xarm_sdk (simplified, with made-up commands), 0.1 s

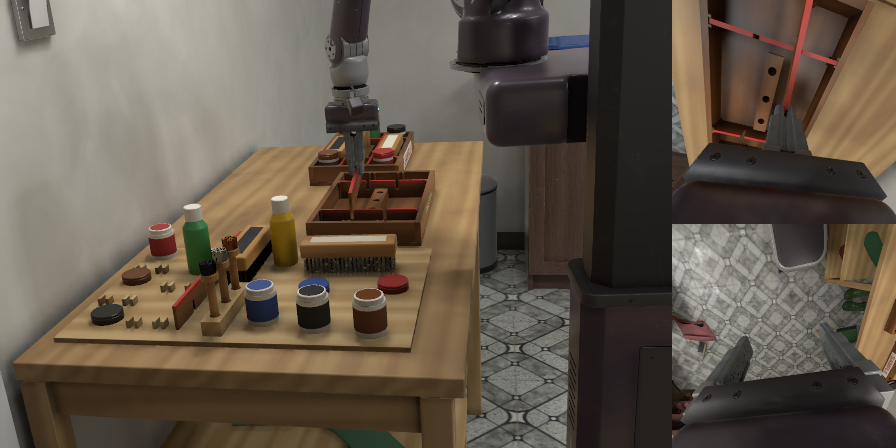R 312 -159 354, 0 0 -100, 0 100 0, 94. L 391 418 102, 0 -1 -100, 1 100 -1, 4. Base. Camera -994 297 480, 94 11 -33, 9 -99 -8
right.set_servo_cartesian([312.0, -158.7, 353.7, -179.9, -0.1, -180.0])
right.set_gripper_position(850)
left.set_servo_cartesian([391.3, 417.8, 102.4, -179.6, 0.0, 179.4])
left.set_gripper_position(36)
base.move(0.0, 0.0, 0.0)

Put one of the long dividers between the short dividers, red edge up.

right.set_servo_cartesian([312.0, -158.6, 353.7, -180.0, -0.1, -180.0])
left.set_servo_cartesian([402.2, 415.9, 95.2, -179.6, 0.6, 174.4])
left.set_gripper_position(0)
